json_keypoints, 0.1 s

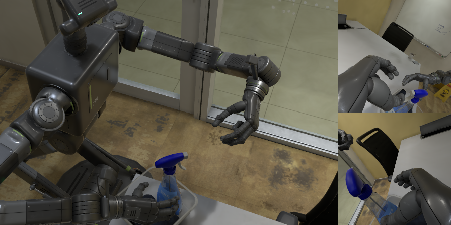R 406 -247 947, 15 84 -52, 99 -16 2, 84, tips 15 -3 124, 21 96 126, 4 96 125, -12 97 122, -27 94 107. L 520 -81 1083, -66 -62 -42, -68 74 -2, 42, tips 15 -18 124, 24 -75 125, 6 -75 125, -10 -40 66, -22 -38 59. Camera 646 -774 1939, -25 62 -75, 93 37 0
{"right": {"points": [388.4, -348.6, 1009.3, 354.8, -239.0, 946.3, 457.7, -255.9, 948.3], "thumb": [15.0, -2.9, 124.2], "index": [21.0, 96.4, 125.6], "middle": [4.1, 96.3, 125.3], "ring": [-12.4, 97.0, 121.6], "little": [-27.3, 93.9, 107.4]}, "left": {"points": [599.8, -6.3, 1134.1, 499.3, -57.8, 1082.8, 541.3, -103.4, 1084.0], "thumb": [15.2, -18.3, 124.1], "index": [23.6, -75.2, 125.4], "middle": [6.1, -75.4, 125.2], "ring": [-9.7, -40.4, 66.2], "little": [-21.6, -38.5, 59.3]}}

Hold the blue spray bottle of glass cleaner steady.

{"right": {"points": [392.9, -338.1, 1001.3, 354.6, -230.6, 937.4, 458.1, -243.9, 938.1], "thumb": [15.2, -2.4, 124.9], "index": [21.0, 96.6, 125.6], "middle": [4.0, 95.9, 125.3], "ring": [-12.5, 97.4, 121.7], "little": [-28.2, 97.2, 105.6]}, "left": {"points": [606.0, -18.9, 1126.1, 503.0, -64.0, 1073.8, 542.6, -111.8, 1074.0], "thumb": [15.3, -18.0, 124.1], "index": [23.6, -75.4, 125.5], "middle": [6.8, -75.6, 125.0], "ring": [-9.7, -40.7, 65.8], "little": [-21.5, -38.5, 59.4]}}
